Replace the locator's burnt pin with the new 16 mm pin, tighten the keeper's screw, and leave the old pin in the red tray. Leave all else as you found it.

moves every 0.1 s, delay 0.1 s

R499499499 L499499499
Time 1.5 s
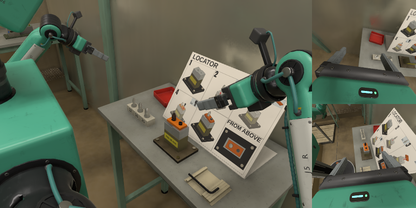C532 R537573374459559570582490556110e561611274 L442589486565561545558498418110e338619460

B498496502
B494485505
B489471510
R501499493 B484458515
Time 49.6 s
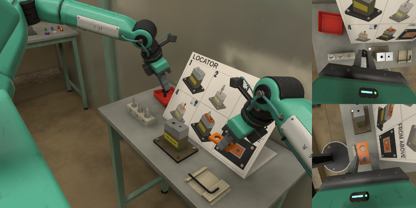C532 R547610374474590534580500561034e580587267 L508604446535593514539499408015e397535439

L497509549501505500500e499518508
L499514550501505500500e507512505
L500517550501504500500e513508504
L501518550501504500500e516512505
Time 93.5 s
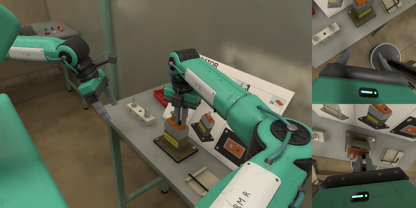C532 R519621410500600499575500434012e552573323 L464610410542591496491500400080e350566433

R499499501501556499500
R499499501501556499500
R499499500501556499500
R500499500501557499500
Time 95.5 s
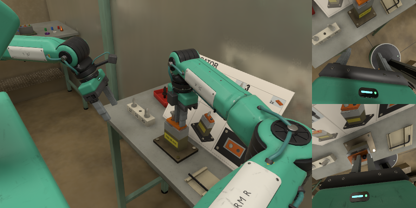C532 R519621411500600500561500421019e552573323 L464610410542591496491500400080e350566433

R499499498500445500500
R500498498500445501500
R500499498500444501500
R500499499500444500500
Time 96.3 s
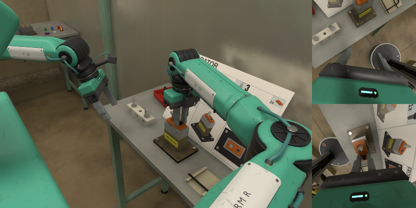C532 R519621411500600500568500574019e552573323 L464610410542591496491500400080e350566433

R500499498500444500500
R500499499500445500500
R500499499500445501500
R500499499500444501500
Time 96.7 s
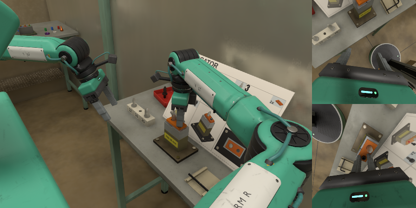C532 R519621411500600500494500600019e552574323 L464610410542591496491500400080e350566433

R500499498500444500500
R500498498500444500500
R500498498500444500500
R500499499500444501500
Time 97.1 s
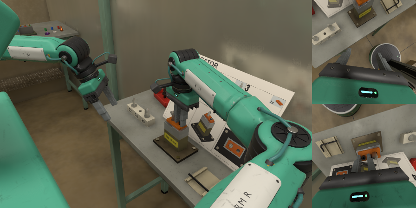C532 R519621411500600500429500571019e552574323 L464610410542591496491500400080e350566433

R499499499500444501500
R499499499500444500500
R500499498500449500500
R500499498500467500500
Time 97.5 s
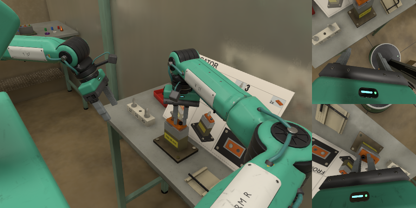C532 R519621411500600500400500498019e552574323 L464610410542591496491500400080e350566433

hold
hold
R500499499500500500481
hold
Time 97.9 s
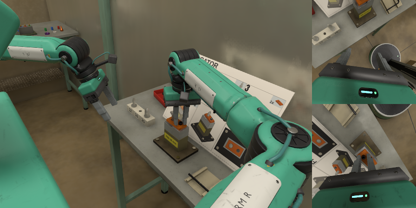C532 R519621411500600500401500487012e552574323 L464610410542591496491500400080e350566433

hold
hold
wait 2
R499499498500523500500
R499499498500546500500
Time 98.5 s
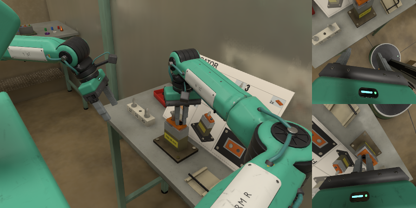C532 R519621411500600500400500499012e552574323 L464610410542591496491500400080e350566433

R498499498500556500500
R498499498500556499500
R498499498500556499500e498503502
R498499499501556500500
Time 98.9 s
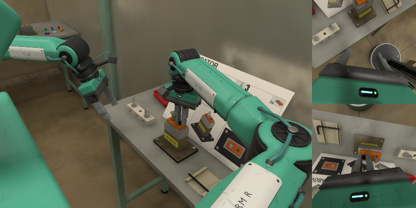C532 R519621411501600500430501572012e552574323 L464610410542591496491500400080e350566433

R497499499501556500500
R497499499501557500500
R497499499501557500500
R497499499501556500500
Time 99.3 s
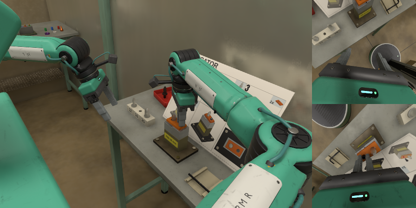C532 R519621410501600500505500600012e552574323 L464610410542591496491500400080e350566433

R497499500501557500500
R497499500501557501500
R497499500501556501500
R498499500501556500500
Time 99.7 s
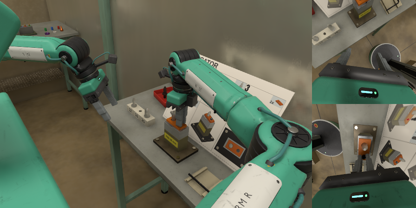C532 R519621410500600499582500557012e552574323 L464610410542591496491500400080e350566433

R498499500501557500500
R498499500501557500500
R498499500501557500500
R498499500501557500500
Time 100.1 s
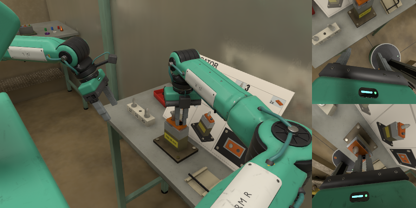C532 R519621410500600499599500489012e552573323 L464610410542591496491500400080e350566433

R498499500501557499500
R498499500501557499500
R499499500501556500500e499505502
R499499500501557500500
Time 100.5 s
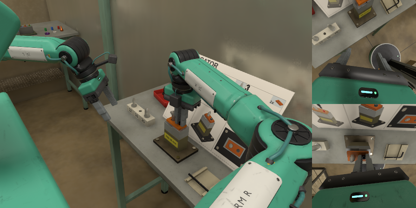C532 R519621410500600500551500414012e552573323 L464610410542591496491500400080e350566433

R499499500501556500500
R499499500500556500500
R499499500500556500500
R499499500501557500500
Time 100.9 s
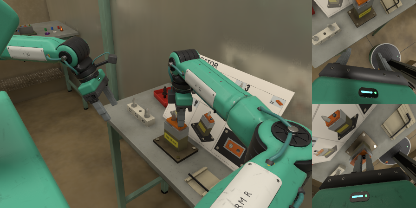C532 R519621410500600499482499402012e552573323 L464610410542591496491500400080e350565433

R499499500501556499500
R500499499500554500500
R500499499500534500500
R500499498
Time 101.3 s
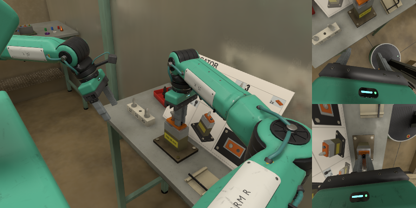C532 R519621411500600500424500435012e552573323 L464610410542591496492500400080e350565433

hold
R500499498500501500500
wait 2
R500499498500500500515
R500499498500500500507
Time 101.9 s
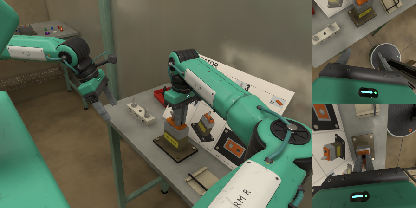C532 R519621411500600500423500437018e552573323 L464610410542590496491500400080e350565433

hold
hold
R500498498
R500493498
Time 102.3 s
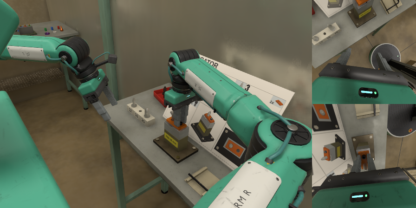C532 R519621411500600500423500437019e552573323 L464610410542591496491500400080e350565433

R500487499
R500481498501498500500
R499479497501493499505
R500484493501478498500
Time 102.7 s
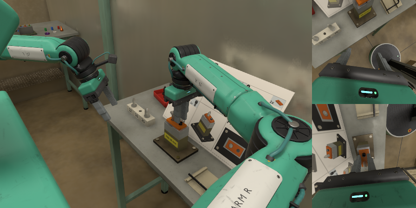C532 R519616410500600500424500435021e552569322 L464610410542591496491500400080e350565433

R500491489501463497500
R501496487501454497500
R500498486501449496500
R500499485500447495500
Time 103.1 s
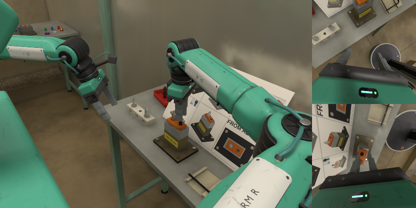C532 R519612406504600504479505402024e555568318 L464610410542591496491500400080e350565433

R500499485499447494505
R500499486498448494500
R500499486498448494506
R500499485497447493500
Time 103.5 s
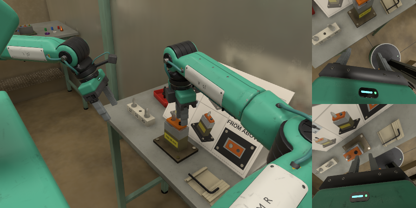C532 R519612400510599507553501415031e559567314 L464610410542590496491500400080e350565433

R500499485497447492503
R500500485496448492500
R500501485495448492500
R500501486494448491500
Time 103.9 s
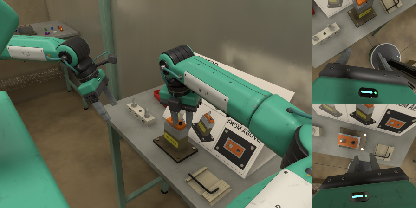C532 R519612395514598511594490467034e562565310 L464610410542590496491500400080e350565433

R500501486494449491505
R500502485493449490500
R500503485493448490500
R500503485492449489500 L503502498501500501500
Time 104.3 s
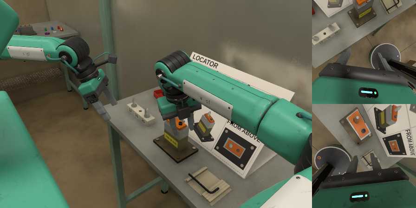C532 R519614390520597515588476541039e565563305 L464610410542590496491500400080e350565433

R500504485491450489505 L508505498501500503500
R501504486490449488500 L516511497501500505500
R501505486490450488503 L522515497501500506500
R500506485489450488500 L524518496501501507500
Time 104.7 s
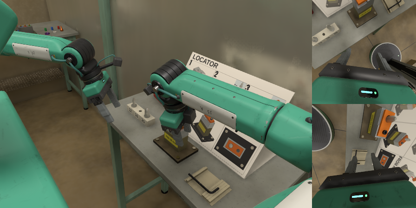C532 R520616384525595519522475594047e567561302 L470615409536593497491500400080e361554436

R500506485489450487500 L525519496501500508500
R500507485488450486500 L525519496501500508500e554477509
R500507486487450485505 L526518497501500507500e553482506
R500507486487452485500 L525518497500500506500
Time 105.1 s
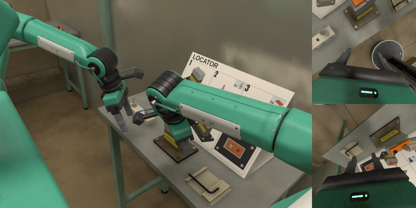C532 R520619379529593522457492590052e568559298 L479622408526596498491500400080e383543440

R499507486486452485500 L525516497501500506500
R499508485485452485500e500489495 L523513496501500505500
R500508485485452484505e499487495 L523511496501500503500
R500508485485452483500e499487495 L521508497500500501500
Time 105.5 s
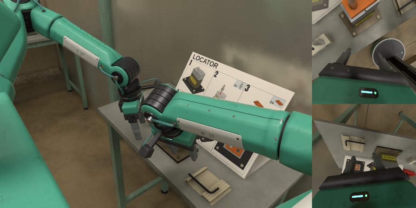C532 R520623373534591525411522540057e568554296 L490629408518598498491500400080e402538440

R500508485484453483500 L520505497
R500508487484456483500 L516503498500500500500
R501509488485459484503 L512502497
R503513493488469488500 L507500498
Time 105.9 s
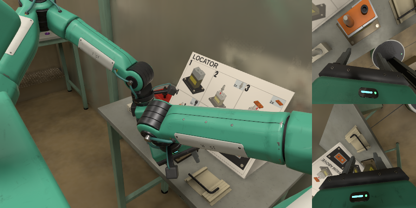C532 R520627367539587530420548463060e567549295 L498632407517599498491500400080e411538439

R506516498493482493500
R506515501497492497500
R505512502499498499500
R503506501
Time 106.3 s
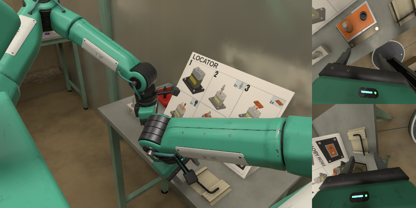C532 R523633367540587531432550447060e567551295 L499632407517598498491500400080e411538439

hold
R500499499
hold
hold
R501503500500500500490
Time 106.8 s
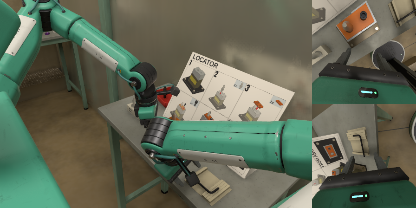C532 R523634368540587530431550447060e567551295 L499632407517598498491500400080e411538439

R504507502500500500471
R507511505
R508514506500500500481
R508516506
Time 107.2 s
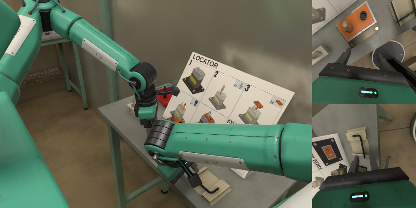C532 R526640371540587530431550447014e568554296 L499632407517598498491500400080e411538439

R508515506
R506511504
R504508502
R503506501
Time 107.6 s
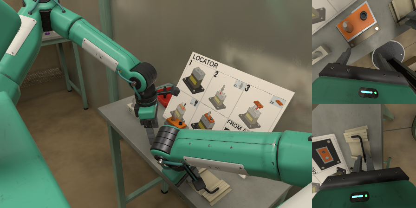C532 R529645373540587530431550447014e568558297 L499632407517598498491500400080e411538439

R503506501
R503506501
R502505501
hold
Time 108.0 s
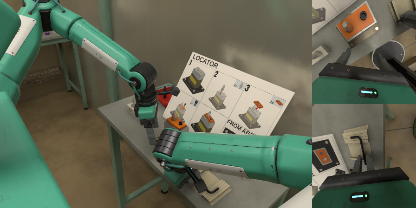C532 R530647374540587530431550447014e569560298 L499632407517598498491500400080e411538439

R500500499
R500499499500500500486
hold
hold
